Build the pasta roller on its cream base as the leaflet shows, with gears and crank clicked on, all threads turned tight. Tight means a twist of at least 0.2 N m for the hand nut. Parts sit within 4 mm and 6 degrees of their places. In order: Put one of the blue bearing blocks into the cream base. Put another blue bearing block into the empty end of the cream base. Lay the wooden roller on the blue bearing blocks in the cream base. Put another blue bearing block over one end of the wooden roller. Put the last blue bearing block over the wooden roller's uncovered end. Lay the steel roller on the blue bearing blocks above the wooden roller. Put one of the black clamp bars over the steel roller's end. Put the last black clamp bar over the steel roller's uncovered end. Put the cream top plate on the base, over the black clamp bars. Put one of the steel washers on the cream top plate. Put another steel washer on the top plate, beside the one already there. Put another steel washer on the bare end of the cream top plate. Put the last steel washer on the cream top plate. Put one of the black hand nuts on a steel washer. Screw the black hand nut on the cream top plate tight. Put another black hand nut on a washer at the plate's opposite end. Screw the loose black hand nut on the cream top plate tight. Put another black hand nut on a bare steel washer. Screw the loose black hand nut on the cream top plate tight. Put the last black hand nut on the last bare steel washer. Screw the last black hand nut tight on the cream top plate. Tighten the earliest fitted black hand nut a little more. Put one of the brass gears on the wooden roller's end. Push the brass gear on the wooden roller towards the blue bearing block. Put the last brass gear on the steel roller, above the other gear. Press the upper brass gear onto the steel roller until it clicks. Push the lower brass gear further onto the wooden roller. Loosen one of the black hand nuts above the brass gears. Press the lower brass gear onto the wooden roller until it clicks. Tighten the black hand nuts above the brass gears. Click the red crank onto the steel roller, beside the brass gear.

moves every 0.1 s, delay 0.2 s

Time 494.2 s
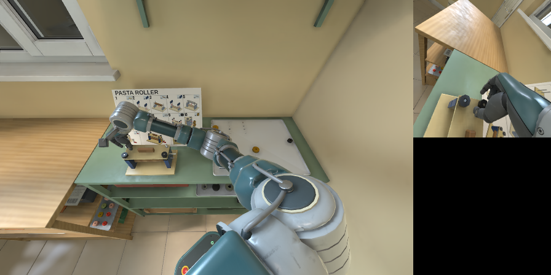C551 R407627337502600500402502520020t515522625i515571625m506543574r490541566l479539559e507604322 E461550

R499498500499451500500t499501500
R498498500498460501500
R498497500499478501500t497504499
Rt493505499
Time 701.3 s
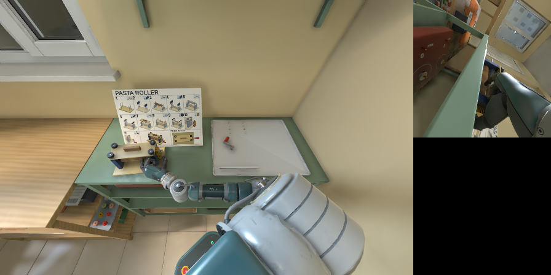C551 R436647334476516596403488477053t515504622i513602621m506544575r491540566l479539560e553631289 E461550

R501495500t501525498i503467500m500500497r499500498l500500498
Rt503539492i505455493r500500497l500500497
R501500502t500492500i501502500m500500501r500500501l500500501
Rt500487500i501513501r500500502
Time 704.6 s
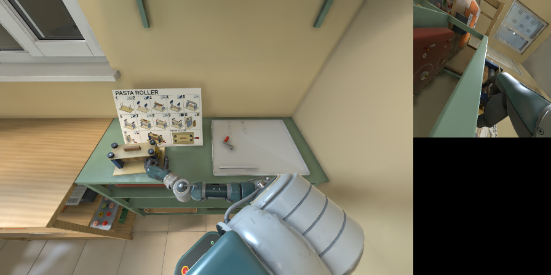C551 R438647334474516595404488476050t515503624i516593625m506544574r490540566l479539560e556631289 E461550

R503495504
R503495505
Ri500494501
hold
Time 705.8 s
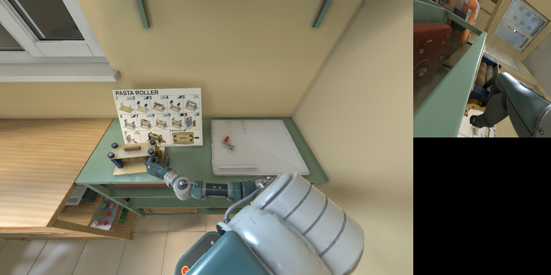C551 R439644336476515596403487478049t515503624i512591625m506543573r490540566l479539560e556630290 E461550

hold
Ri506491501
R501505509m500500502
R501506509
R501508510i506490501
R501510511
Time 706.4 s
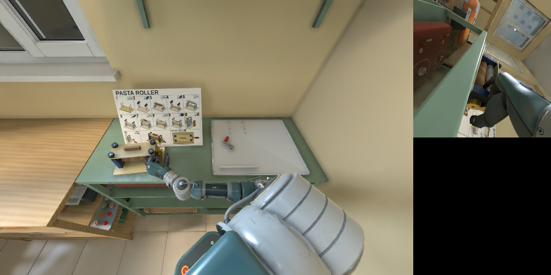C551 R439644337477515596403487479049t515503624i513592625m506544573r490540566l479539560e556631290 E461550

R501511511i507490501
R501511512
R501510512499503497500i507489502
Ri508489502m500500503
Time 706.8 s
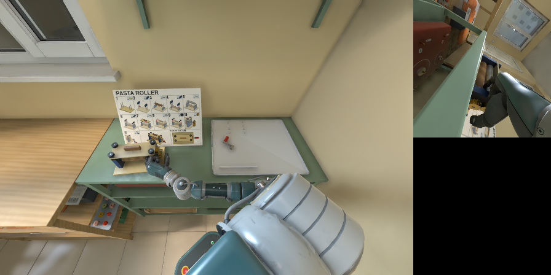C551 R439645337477514596403486479049t515503624i513592625m506543573r490540566l479539560e555631291 E461550

hold
Rt500503500i505491501m500500502
Rt500508500i503489500m500500501
Rt500512500i502487500
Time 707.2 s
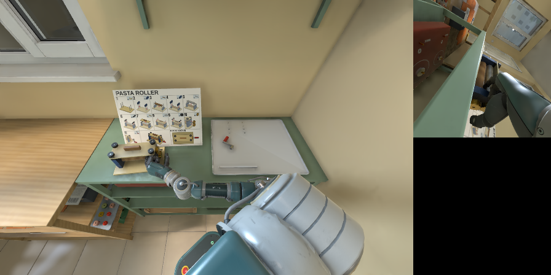C551 R439645337476514596404485478049t515503624i513591625m506543574r490540566l479539560e555631291 E461550

Rt500511500
Rt500511500i503485501
Rt500509500
hold
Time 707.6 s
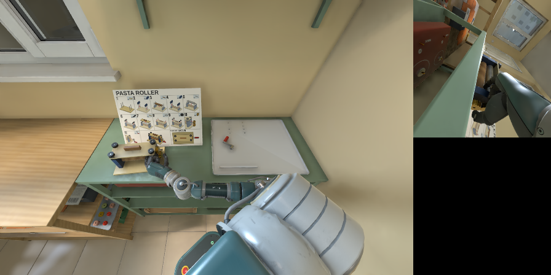C551 R439645337476514596404486478036t515515624i512591624m506543573r490540566l479539560e555631291 E461550

Rt500501500i503486501
Rt500501500
hold
Rt500500499i503495501
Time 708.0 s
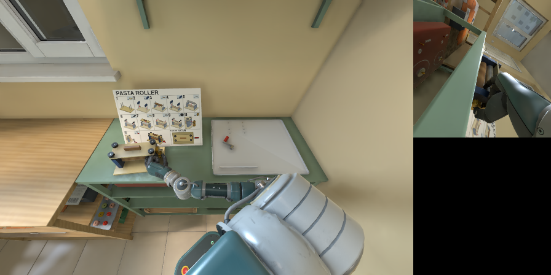C551 R439645337476514596404486478030t515522624i512591625m506543573r490540566l479539560e555631291 E461550

Rt501510498i504485501m500500499r500500499l500500498
Rt502521495i505473499m500500497r500500497l501500497
Rt503528491i506464496
Rm500500497r500500497l501501497
Ri506463495m500500497r500500497
Rt503524491m500500497l500500498
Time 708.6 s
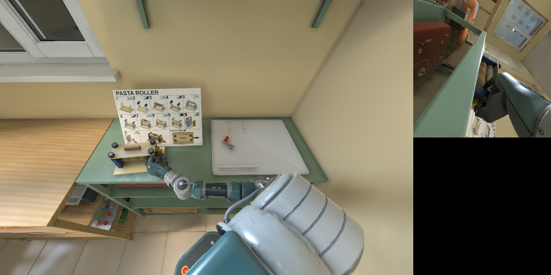C551 R439645337476514596404486478026t515526624i512591625m506544571r490540563l479539557e555631291 E461550

R500510511t503524492i506464495m500500497r500500497l500500498
Rt502525491i506464494m500500497l500500498
Rt502525491m500500497r500501497l500501498
Rt502526491i506465494m500500497l500501498
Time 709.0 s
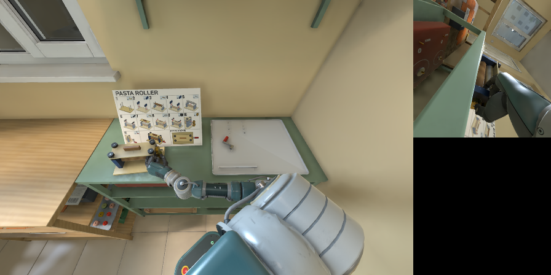C551 R439644338475514596404485477021t516529623i512586625m506544567r490540560l479540555e555631291 E461550

Rm500501498r500501498
Rt502526490m500501498l500501499
Rr499501499l500501499
Rr499501499
hold
Rr500501499
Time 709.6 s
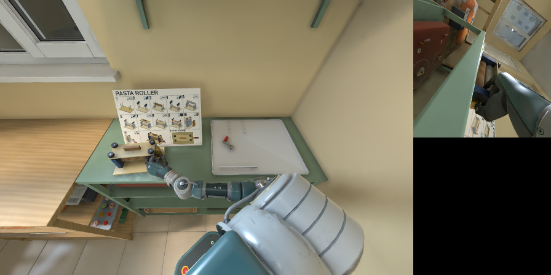C551 R439644338475514596404485477020t516530623i512586625m506545563r490542557l478542551e555631291 E461550

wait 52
Rt503529488i506461492
Rt505542478i509448483
Rt506543476i510446481
Rt506544475i510446480
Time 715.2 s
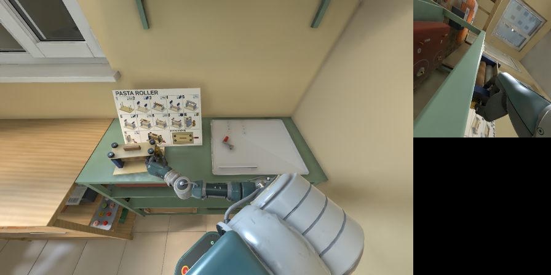C551 R439644338475514596404485477020t516530623i512585625m506545563r490543556l478542551e555631291 E461550

Rt506543475i510446480
hold
hold
hold
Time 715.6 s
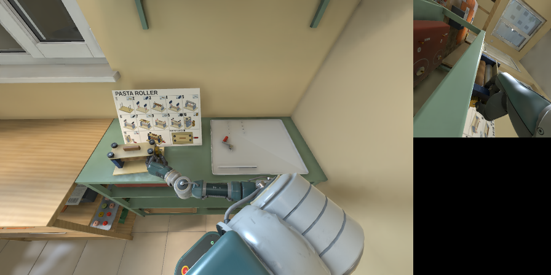C551 R439644338475514596404485478012t516535622i513579623m506545563r490543556l478542551e554631291 E461550

hold
Rt505539477i508456484
Rt505538478i508458485
Rt504537479i507459486
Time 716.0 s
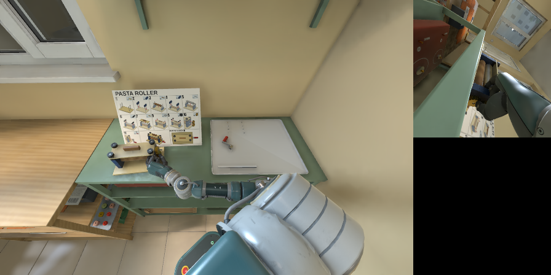C551 R439644338476513596404485478009t516536622i514575622m506545563r490543556l478542551e554631291 E461550

Rt504535480i507461487
Rt504535481i506462488
Rt504534482i506463488
Rt504533483i506464489
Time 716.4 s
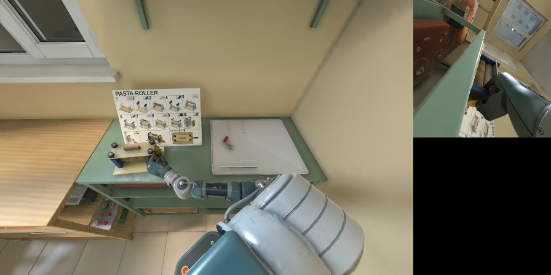C551 R438644338476513596404485478010t516535622i514574623m506545563r490543556l478542551e554631291 E461550

Rt504532484i506466490
Rt504531485i506468491
Rt503529487i505471492
Rt502527488i504474493
Rt502526489i504476494
Rt502525490i504477495
Rt502524490i504478495
Rt502525490i504477495
Rt502526489i504476494
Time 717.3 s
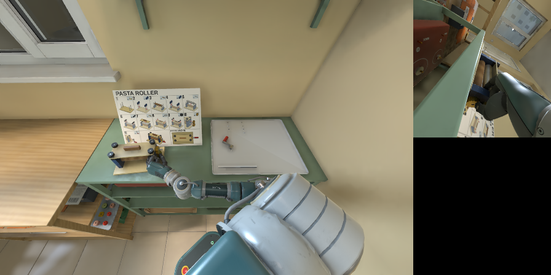C551 R438643338476513596404485478011t516532623i514572624m506545563r490543556l478542551e554631291 E461550

Rt503529487i505473493
Ri505473492
Rt503530486i505472492
hold
R499514509t502516494i503485497
R499512505t501500500i500499500
R499510500t500499500i500501500
R500507495t500499500i500502500
R500506493t500499500i500502501
R499503494t500498500i500502501
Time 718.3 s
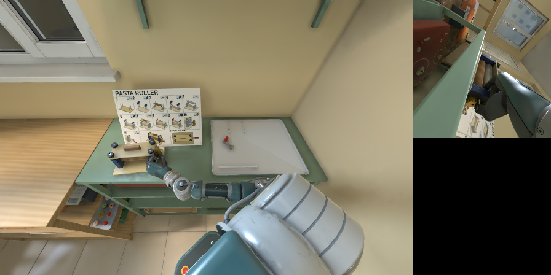C551 R439643337477514596403486479014t516530624i514573623m506545563r490543556l478542551e555631290 E461550

Rt499486500i500510501m500499504r500500503l501498502
Rt499479501i501518501m500499506r500499504l501497503
Rt500477501i501519501m500500507r500498507l500499504
R500500498t500484500i501511500m500500506l500499503
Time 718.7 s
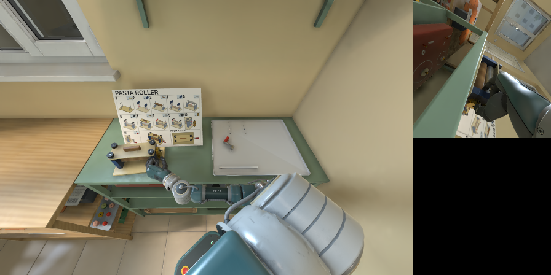C551 R440645333479516597403488481020t516526624i514578624m506545563r490543557l478541551e556632287 E461550

Ri500502500m500500505r500501503
Ri500498500m500499504r500500502l500500502
Ri500497500m500500502r500500502l501500502
Ri500497500m500500501
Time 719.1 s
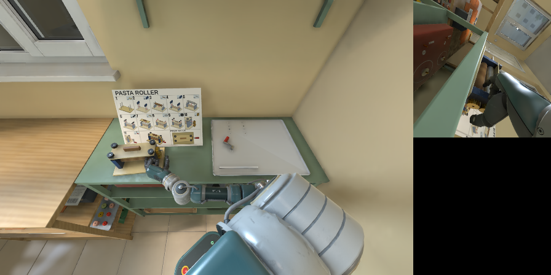C551 R440645333480516597402488481051t515503624i515595625m506544572r490541563l478539556e556632287 E461550

Rl501500502
Rr500499501l500500502
hold
R497499500500498500500e500497507
R492498501500495500500
R489498502500495500500
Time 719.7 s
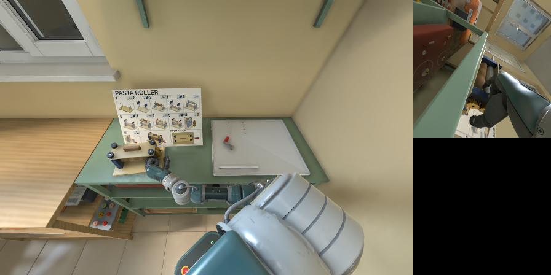C551 R440645333479516597403488481050t515502624i515592625m506544574r490540566l479539559e556632287 E461550

R490499502500497500500
R492500502
R496503504
R499505505
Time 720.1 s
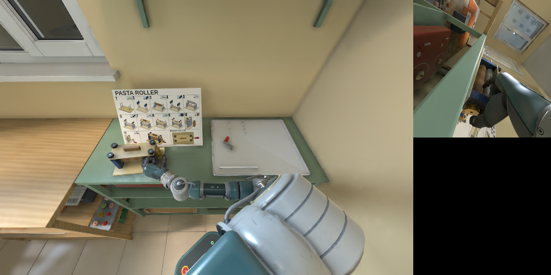C551 R436644334474516595404488475050t515502624i515592625m506544574r490540566l479539559e554631290 E461550

R501506504
R502507503i503499501
R502508503
R502509503i505497501
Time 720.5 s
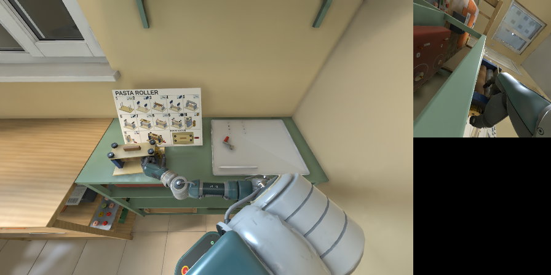C551 R435645335473516595404487474051t515502624i512593625m506544574r490540566l479539559e553631291 E461550

R502509504
R502505505i505494501
R503500506i503493501
R503497505i502492501
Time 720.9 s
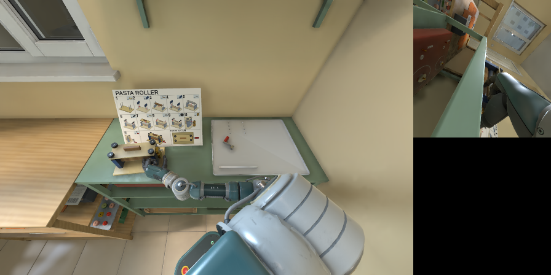C551 R436648335472516595404487474052t515502624i516595625m506544574r490540566l479539559e554631290 E461550

R504496505i501491501
R504496506i500490501
R504496506i500489501
R503495507i499488501
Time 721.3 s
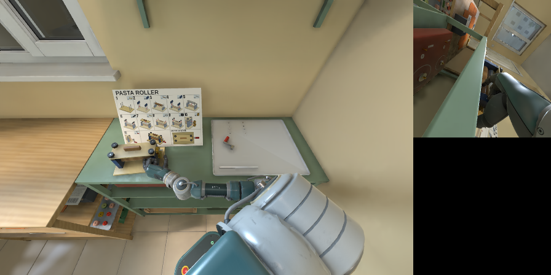C551 R437647335472516595404488473052t515502624i518596625m506544574r490540566l479539559e555630290 E461550

R503495507i499487502
R503495505i499487502
R503494500i498486501
R499495497i498486501
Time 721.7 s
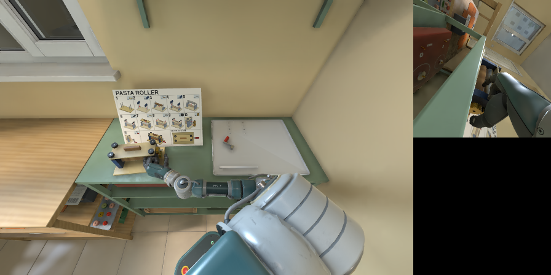C551 R438645336471516594404488473052t515502624i517595625m506544574r490540566l479539559e556630292 E461550

R491497497
R488499498i499497500
R492502501i500501500
R498504503i500504500
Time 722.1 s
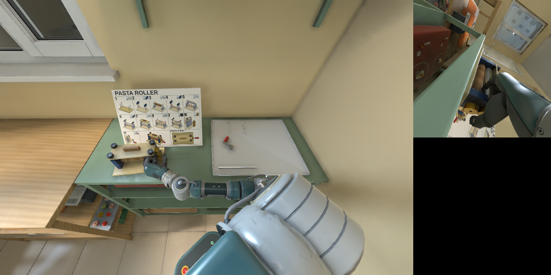C551 R436643334473516595404488475045t515502624i515581626m506544574r490540566l479539559e555630291 E461550

R500505506i501506500
R499505506i502507500
Ri503507499
R499504505i504506499
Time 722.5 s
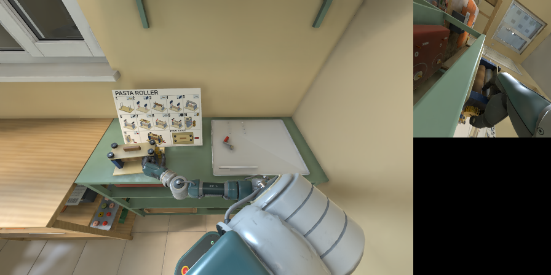C551 R435644336473515595404487475047t515502624i513585626m506544573r490540566l479539559e553631291 E461550

Ri504505500m500500502
Ri504504500
Ri504503501m500500503
R500504505500500498500m499500504
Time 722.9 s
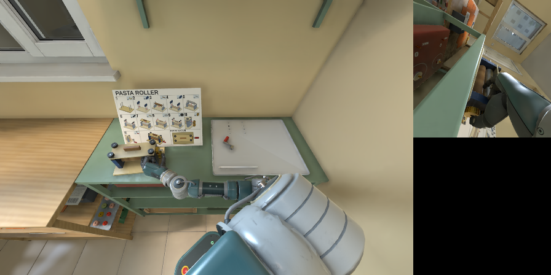C551 R434644336473515595404487475050t515502624i514592625m506543572r490540566l479539559e553631291 E461550

R500505507i504500501
R500506509500500497500
R500507512500500496500i503498500
R500508513500500497500i503496501
